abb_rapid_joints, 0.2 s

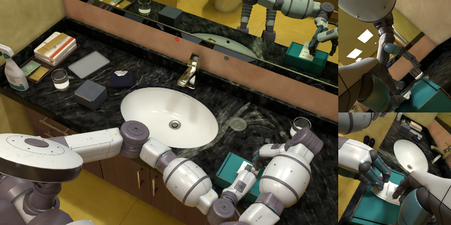R joints 106 29 -59 48 93 -98 -78, 891 -275 946, -5 -17 -98, -12 98 -16, 67, tips 21 14 154, 30 101 155, 6 102 154. L joints 100 -5 -92 81 -9 -105 86, 811 -238 933, 62 32 -71, -73 -10 -68, 0, tips 22 -49 153, 30 -66 154, 5 -66 154. Torso joints 409. Base. Camera 50 -611 2242, 43 49 -76, 76 -65 2
T_ROB_R: MoveAbsJ [105.9,29.3,-59.2,48.0,93.1,-98.3,-77.7], vmax, fine, tool0;
T_ROB_R: g_MoveTo 67.3;
T_ROB_R: Set_thumb [21.3,14.0,153.5];
T_ROB_R: Set_index [29.9,101.3,154.6];
T_ROB_R: Set_middle [5.7,102.0,154.3];
T_ROB_L: MoveAbsJ [99.8,-4.6,-91.5,81.5,-9.0,-104.9,85.5], vmax, fine, tool0;
T_ROB_L: g_MoveTo 0.0;
T_ROB_L: Set_thumb [21.5,-49.5,152.9];
T_ROB_L: Set_index [29.5,-65.8,154.3];
T_ROB_L: Set_middle [5.5,-65.6,154.2];
Set_torso [409.0];
Set_base [0.0,0.0,0.0];

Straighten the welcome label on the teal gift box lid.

T_ROB_R: MoveAbsJ [105.1,28.0,-59.5,47.5,93.0,-98.9,-78.8], vmax, fine, tool0;
T_ROB_R: g_MoveTo 67.2;
T_ROB_R: Set_thumb [21.4,13.7,153.6];
T_ROB_R: Set_index [29.9,101.5,154.6];
T_ROB_R: Set_middle [5.7,101.4,154.8];
T_ROB_L: MoveAbsJ [99.8,-4.7,-91.7,81.3,-9.2,-104.8,85.6], vmax, fine, tool0;
T_ROB_L: Set_thumb [22.4,-54.0,151.7];
T_ROB_L: Set_index [29.3,-61.9,153.0];
T_ROB_L: Set_middle [6.0,-64.1,153.5];
Set_base [0.0,-0.1,0.0];
